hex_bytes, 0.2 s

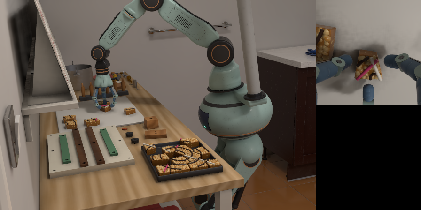R -283 525 1859, 0 100 0, 19 0 -98, 52, tips 0 -35 146, 29 17 146, -29 17 146. Base. Camera 1418, -2 28 96, 100 6 0

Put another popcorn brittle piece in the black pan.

7FF7FC843800800800A9D8008247F37F67F37FF80A7F37FF800800800
